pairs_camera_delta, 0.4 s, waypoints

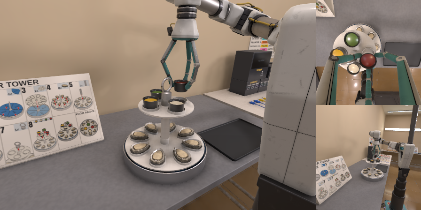R 82 -73 599, -2 93 38, 100 1 4, 46, tips 0 -30 200, 26 14 199, -25 15 199. Base. Camera 1253, 1 -92 -38

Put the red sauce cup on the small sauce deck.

position x=+0 y=+37 z=+16 rotation rx=-0.8 ry=-0.3 rz=+0.8 grip=-15 thumb thumb_x=+0 thumb_y=+5 thumb_z=-2 index index_x=-7 index_y=-4 index_z=-2 middle middle_x=+6 middle_y=-3 middle_z=-1 | base forward=+0 left=+0 turn_left=+0.0
